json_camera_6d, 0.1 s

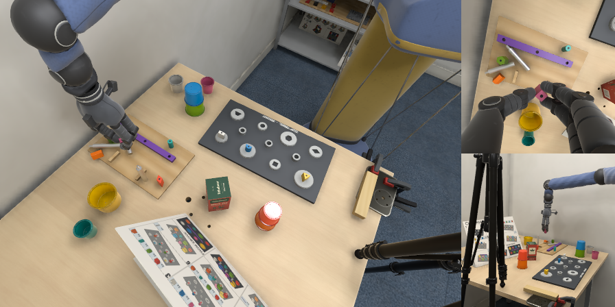R -323 -42 717, -1 51 86, 96 25 -14, 7, tips 0 -16 176, 15 13 178, -15 14 178. Base. Camera 783, 7 -49 -87
{"arm": {"position": [-0.323, -0.042, 0.717], "rotation": [0.286, -0.825, 0.488, 0.958, 0.252, -0.137], "gripper": 0.007, "thumb": [0.000, -0.016, 0.176], "index": [0.015, 0.013, 0.178], "middle": [-0.015, 0.014, 0.178]}, "base": [0.000, 0.000, 0.000]}

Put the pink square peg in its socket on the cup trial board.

{"arm": {"position": [-0.267, -0.037, 0.725], "rotation": [0.228, -0.842, 0.489, 0.974, 0.196, -0.115], "gripper": 0.000, "thumb": [0.000, -0.007, 0.172], "index": [0.015, 0.007, 0.175], "middle": [-0.015, 0.007, 0.175]}, "base": [0.000, 0.000, 0.000]}
